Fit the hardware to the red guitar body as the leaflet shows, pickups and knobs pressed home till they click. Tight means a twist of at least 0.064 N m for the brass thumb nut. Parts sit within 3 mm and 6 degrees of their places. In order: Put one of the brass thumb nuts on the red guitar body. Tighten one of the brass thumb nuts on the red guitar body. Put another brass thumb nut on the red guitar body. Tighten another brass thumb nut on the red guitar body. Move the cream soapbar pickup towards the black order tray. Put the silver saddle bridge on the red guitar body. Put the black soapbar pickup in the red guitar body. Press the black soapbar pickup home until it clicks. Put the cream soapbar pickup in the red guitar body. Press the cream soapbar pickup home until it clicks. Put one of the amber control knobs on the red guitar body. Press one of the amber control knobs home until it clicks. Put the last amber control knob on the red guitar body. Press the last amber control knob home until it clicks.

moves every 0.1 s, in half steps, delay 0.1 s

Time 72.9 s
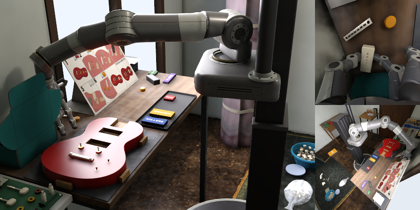C525 R386698638495599511577511437029t500472675i530606670m500525678r470606670e469589588

R522470529i500492504r500492504
R522466529
R518474524
R508488511
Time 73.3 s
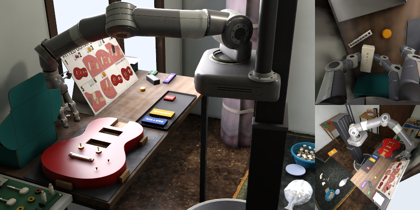C525 R390692644494599511577511437029t500472675i530597675m500525678r470597675e470582589

R501498502499502498500
hold
R501498502500500500500
hold
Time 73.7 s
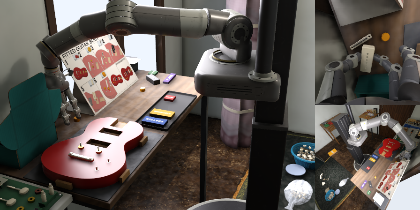C525 R391691646495599511577510437029t500472675i530596676m500525678r470596676e470581590

hold
R520488503500494503500
R539476508499486506500
R544470509499476508500
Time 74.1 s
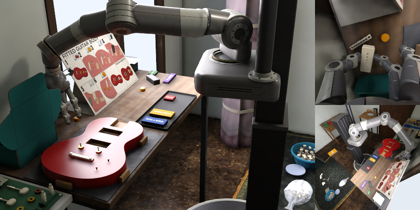C525 R392690646494599511578511438029t500472675i530596676m500525678r470596676e471579589

R539476508498470511500
R535480506501468512500
R534482502503468510500
R533482497504468512500
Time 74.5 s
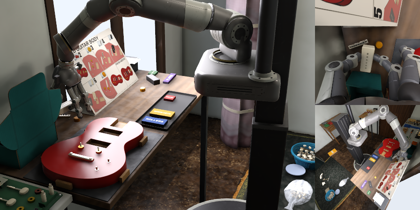C525 R401684648484598508588518456029t500472675i530596676m500525678r470596676e476563589

R533484497506468511500
R536484498508468511500
R536486495508468511500
R538490494510470510500
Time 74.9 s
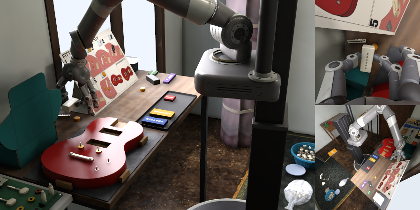C525 R408681647473596508594528480029t500472675i530596676m500525678r470596676e482549594

R539494495513470510500
R539496498513472508500
R537498502512474506500
R531500502511474504500e526468571
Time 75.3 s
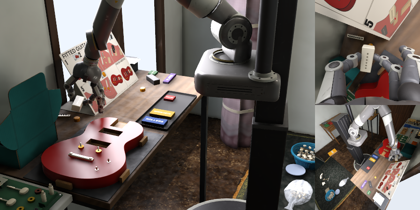C525 R417679647464593509593536505029t500472675i530596676m500525678r470596676e489537604

R529500506510478503500e519480546
R528502504508480501500e509492506
R531506504510478500500e500500477
R536506511512474499500e496504465
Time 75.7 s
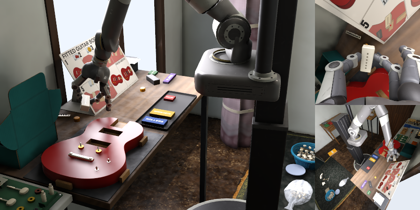C525 R423680647460591510590537524029t500472675i530596676m500525678r470596676e494532614

R542508516513470498500e496506471
R543508520514468495500
R542510523513468490500
R541510524509468488500
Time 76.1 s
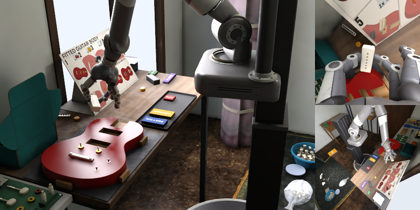C525 R432681651460591510583532546029t500472675i530596676m500525678r470596676e493533608

R540512527508468487500
R540512527506468485500
R539512525504468485500e501498542
R536510525500468483500e499502538
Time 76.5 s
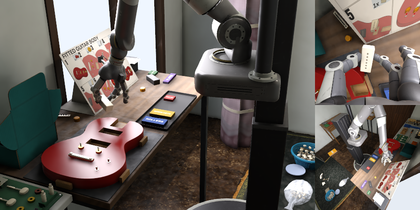C525 R441684656466594507571520567029t500472675i530596676m500525678r470596676e493533613

R535510526500468483500
R532512526498470481500
R531514524497470482500
R531516524495470484500
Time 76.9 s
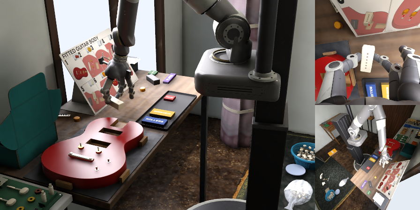C525 R449687662478598500555513583029t500472675i530596676m500525678r470596676e491534619

R530518523494474485500
R524526519495478486500
R514532512497484492500
R506532505
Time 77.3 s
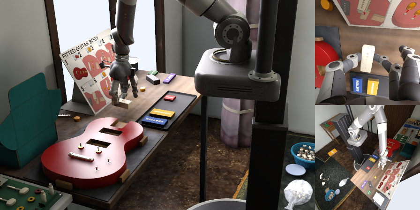C525 R455691666490599493538511592029t500472675i530596676m500525678r470596676e487540623

R501526502
R500518500500500500500
R500510500
R500506500
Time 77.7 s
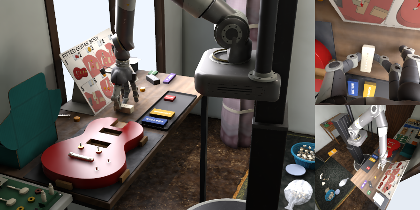C525 R456697667492599491535511593029t500472675i530596676m500525678r470596676e484544627

R500504500
R500502500
hold
R500500500
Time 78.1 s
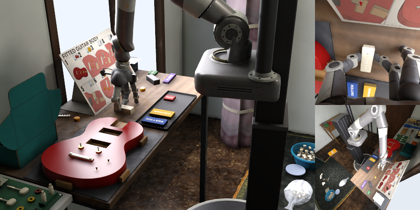C525 R456699667492599492535511593029t500472675i530596676m500525678r470596676e484545627

hold
hold
R502500499500498500500t500515495i500499501m500476491r500499501
Rt500507498i500499500m500489497r500499500
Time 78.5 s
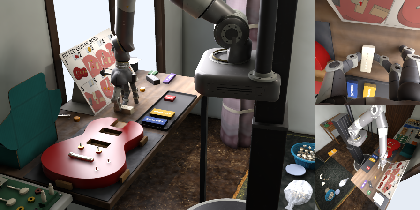C525 R456699667492599492535511593029t500472675i530596676m500525678r470596676e484545627

Rt500499500i500500499m500501500r500500499
R503498500t500498500i500501500m500502500r500500499
R503490500t500497500i500501500m500502500r500501500
R500480500t500496500m500503500
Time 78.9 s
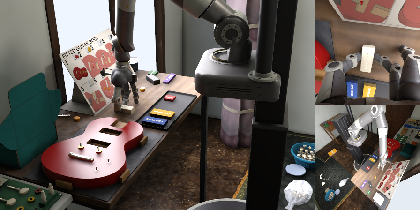C525 R456699667492599492534511593033t500470675i530596676m500527678r470595675e484545627

R500466500t500490500i500510494m500510500r500510495
R500456500t500489500i500517490m500512499r500517490
R500456500i500517490r500517490
R500464500i500515490m500505500r500515490
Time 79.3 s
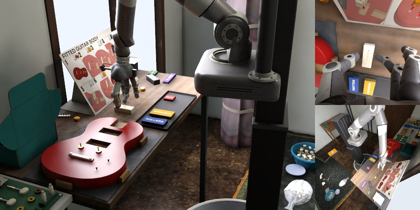C525 R456692667491599492534511593050t500462676i530604671m500535678r470604671e487540625

R500480500i500512491r500512491
Ri500509492r500509493
Ri500506495r500506495
hold
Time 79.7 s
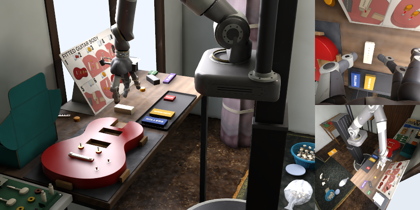C525 R456687667491599492534511593059t500458676i530621660m500540678r470621660e489537623

Rt500499501m500501500
Rt500492503m500507502r500501499
Rt500476505m500523504
Rt500461502m500536502
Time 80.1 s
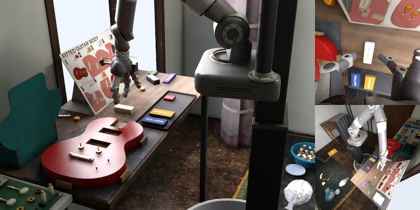C525 R456687667492599491534511593068t500454677i530624657m500545680r470624657e489537623

Rt500458498m500538498
Rt500471496m500529496
Rt500485496
Rt500493497m500506498
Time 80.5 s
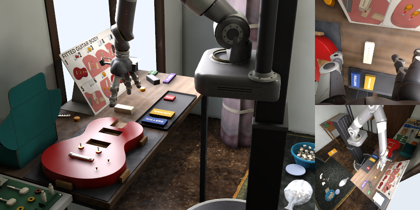C525 R456687667492599491534511593152t500412678i530624657m500587679r470624657e489537623

Rt500496498
hold
Re507494512
Re515490526
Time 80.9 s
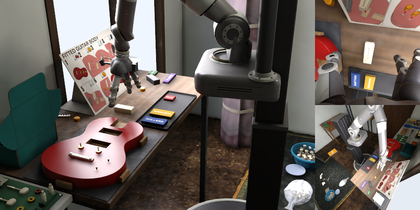C525 R456687667492599492534511593152t500408676i530624657m500590678r470624657e489537623

Re517488532
Re516490531
Rt500501500m500499500e517490530
R494488499500504503500t500510500m500490500
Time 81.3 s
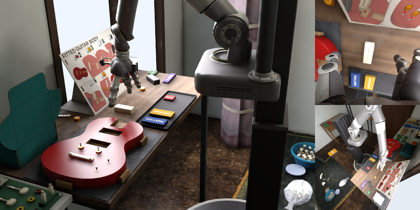C525 R456687667492599492534511593152t500407675i530624657m500590678r470624657e492535629

R490470497501512504500t500513500m500488500
R482468493503520508500t500512500m500489500
R476480491504528509500t500509500m500489500
R470490490504532512500t500508500m500489500
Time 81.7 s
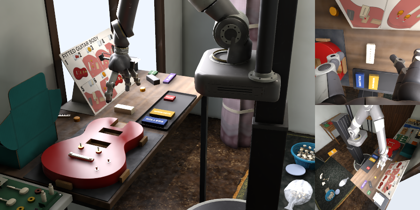C525 R453682666486599494544511589133t500420676i530624657m500577678r470624657e496531629

R467494490502532513500t500507500m500489500
R469496488502534513500t500506500m500489500
R467498490502534513500t500507500m500489500
R466500488500532513500t500507500m500489500
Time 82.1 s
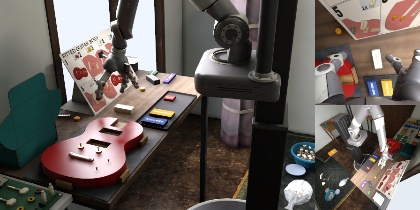C525 R446680664476597501565515575112t500428676i530624657m500563678r470624657e498529625

R466500488498534514500t500508500m500488500
R466498491498534514500t500509499m500488499
R463498491497534512500t500509499m500488494
R462500489496534511500t500509500m500488488
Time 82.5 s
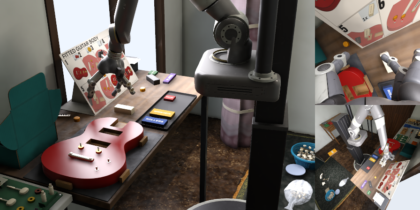C525 R438680662468595507580523555088t500437676i530624657m500548678r470624657e498529626

R463502488494532512500t500509500m500487484e499504516
R462500489494532512500t500510500m500489488e498504517
R461498492494534509500t500509498m500490493e491508502
R460500490493534508500t500512491m500497498e491510504
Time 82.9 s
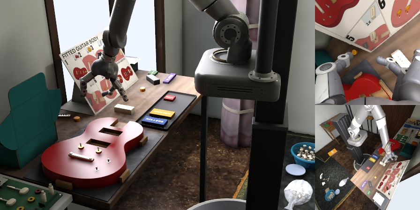C525 R430681660463592512589532532062t500447676i530624657m500532661r470624657e497530627

R459502489490534507500t500512486m500495499e501510537
R458498494490534507500t500512484m500497500e506512561
R459498496491534504500t500511489e501516552
R461500492491534502500t500508495e494518535
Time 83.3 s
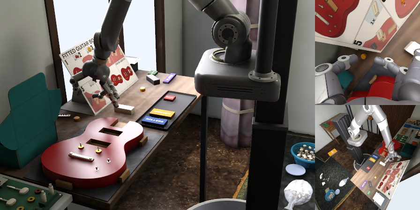C525 R421681658462591516593537505040t500463661i530624657m500527660r470624657e496533635

R462502489490534500500t500506499e488520521
R464504495491536502500t500495505m500497500e484522512
R465504497491536502500t500499502i500496504m500492497r500495504e483524508
R465504497492534499500t500503499i500501500m500501500r500501500e481524504
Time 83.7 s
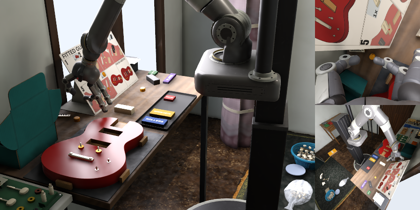C525 R413682656467592519590537477035t500467660i530624657m500525660r470624657e494537641

R466504495492534496500m500503501r500501499
R468506494492534496500
R469506496493534498500
R472506496495534496500t500501500
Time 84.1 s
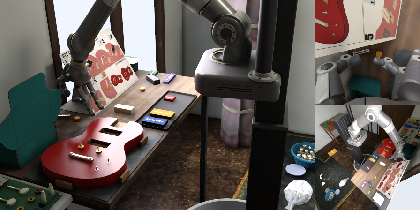C525 R406683655474594521581533452032t500471658i530624658m500526660r470624657e490543642

R474508495495536496500
R472508496495536496500
R476508498495534496500e480536503
R478508497495534496500e484540519
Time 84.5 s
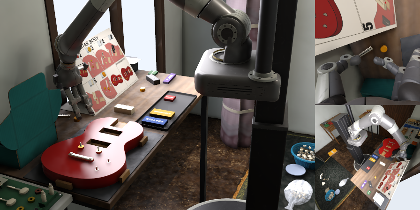C525 R400685654483596522566528430032t500471658i530624658m500526660r470624657e484550640

R479508498493534498500e486542525
R480506500493536498500e488542524
R482506499493536498500e488542521
R482506499492534499500e488542521
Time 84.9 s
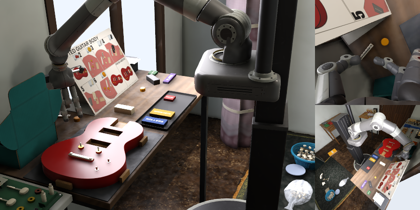C525 R395686654492597521545522413032t500471658i530624658m500526660r470624657e481559645

R483508500489532498500e491542522
R486508501486532498500e494542525
R487506502484534499500e498540527
R487508502486532501500e498540527
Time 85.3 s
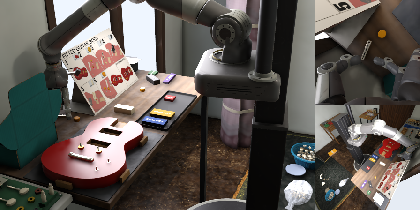C525 R392688654498599513521513403032t500471658i530624658m500526660r470624657e479569649

R488510501484528499500e502542529
R491514502486524498500e504544529
R494522505489520498500e502548526
R495528504493512500500e502540519
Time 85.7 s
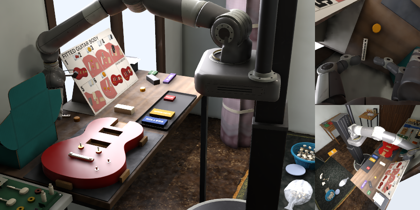C525 R390691654500600503500503400032t500471658i530624658m500526660r470624657e479578656

R498528504e502528513
R500522503e503522510
R500514503500500500500e502516506
R500508503e501512504
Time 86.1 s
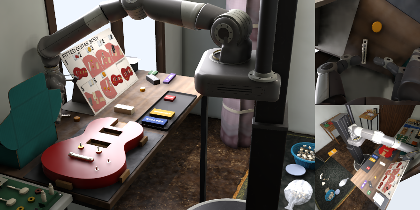C525 R389696655500600500497500400032t500471658i530624658m500526660r470624657e479586659

hold
hold
hold
R504508505
R506514508500502503500e504510515
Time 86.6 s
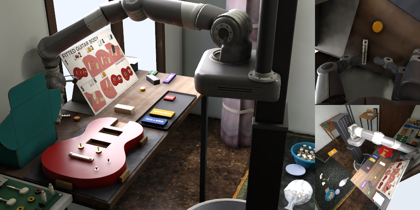C525 R389697655500600500496500400032t500471658i530624658m500526660r470624657e479587659

R505516506e506516518
R501516502e506516511
R500520500500500500500
R500524500
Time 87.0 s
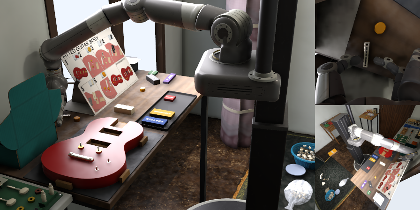C525 R390700656499600500496500400032t500471658i530624658m500526660r470624657e480590662

R500522500
R500518500
R500512500
R500506500
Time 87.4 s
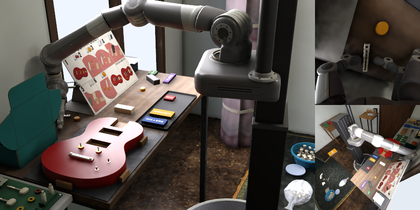C525 R390705656500600500496500400032t500471658i530624658m500526660r470624657e479594661

R500502500
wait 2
Rt500505500m500495500
hold
Rm500495500
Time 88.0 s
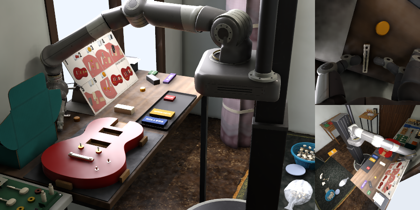C525 R390706656499600500496500400030t500472658i530624658m500525660r470624657e479594661

Rt500503500m500495500
Rt500503500m500495500
Rt500503500m500495500
Rt500504500m500495500
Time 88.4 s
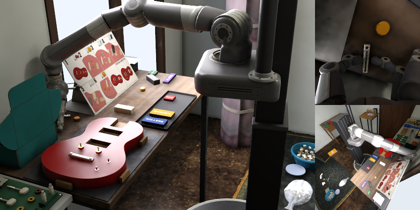C525 R390706656499600500496500400019t500476658i530624658m500519660r470624657e479594661

Rt500504500m500495500
Rt500504500m500495500
Rt500499500m500499500
Rt500501499i500499500m500497498r500499502
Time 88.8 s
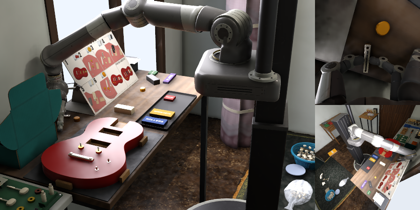C525 R390706656499600500496500400011t500480658i530624658m500514660r470624657e479594661

Rt500503498i500496503m500494497r500495504
Rt500505498i500493506m500492496r500493506
Ri500492506m500493496r500492506
Rt500506497i500492506m500492496r500492506
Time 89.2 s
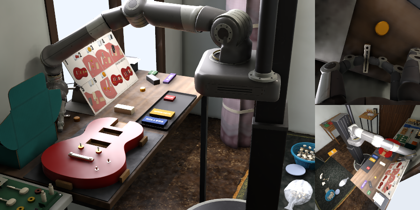C525 R390706656500600500496500400009t500480658i530619662m500512659r470619661e479594661

Ri500491507r500492506
Rr500492505
Ri500492506r500492505
Ri500492506r500492505
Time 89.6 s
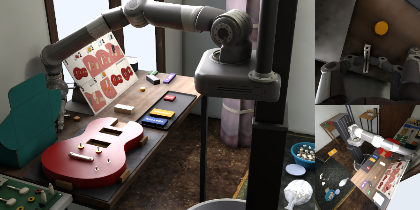C525 R390705655499600498496498400009t500480657i530616665m500512659r470614665e480594661

Rt500505498r500492505
R501500504
R500494503r500492505
R500486500r500492505
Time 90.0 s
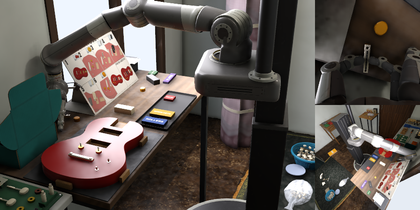C525 R390705655499600498496498400009t500480657i530612667m500512659r470610667e480594662

R499476496r500492505
R500466493r500493504
R500462493r500493504
R499470496r500493504
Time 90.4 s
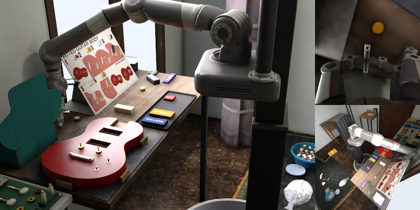C525 R390699655499600500496500400009t500480657i530608670m500513659r470601673e480590662

R500486497
hold
hold
R502486499504492499500
R503472498509484498500
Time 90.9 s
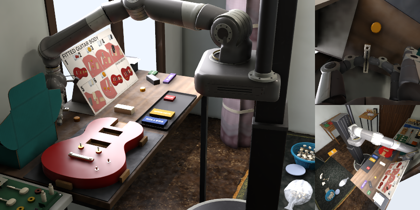C525 R390696654499600500496500400009t500480657i530608670m500513659r470595676e480587661

R508472497512476499500
R510484497513470500500
R510492497513468500500
R510492497513468500500
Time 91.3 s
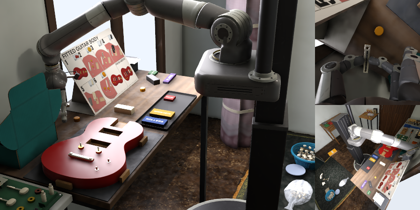C525 R391692654499600508513508401009t500480657i530608670m500513659r470595676e481581661

R514492495513466500500
R516492495508464501500e516478515
R519490496505464504500e522478526
R521486494504464505500e526474528
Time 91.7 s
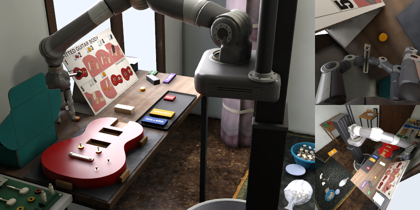C525 R394690653495599516538517409009t500480657i530608670m500513659r470595676e483576662

R524482492502464506500
R526482488500466507500
R528480487502466509500
R528480481500466510500
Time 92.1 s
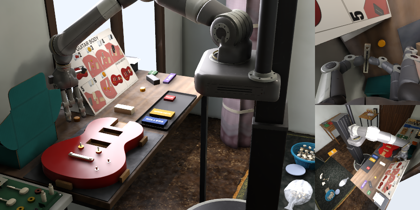C525 R399687651486598516561521423009t500480657i530608670m500513659r470595676e490570668

R530478477498466511500
R532478476501466512500e544474532
R534478475501466512500
R534478469501466512500
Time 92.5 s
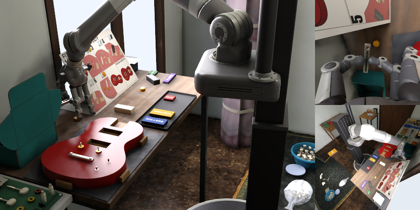C525 R405682646474596512577528442009t500480657i530608670m500513659r470595676e498562674

R536480465504466512500
R537482462507466512500
R537484459508466511500e526478508
R537488457508468511500e522484509
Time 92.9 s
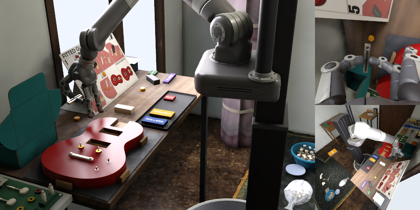C525 R413677639462592507586537465009t500480657i530608670m500513659r470595676e506556678

R535490453510468510500e516484501
R534490449510466507500e509486496
R533494448512466503500e501488492
R530494447514466502500e492488486
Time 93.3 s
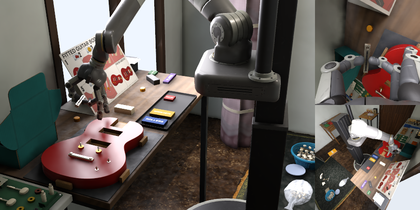C525 R421675628455589503589546491009t500480657i530608670m500513659r470595676e510552678

R527496442513466500500e487488480
R523498440513466498500e481488474
R521500442512468493500e476488468
R519500443513468490500e473488465
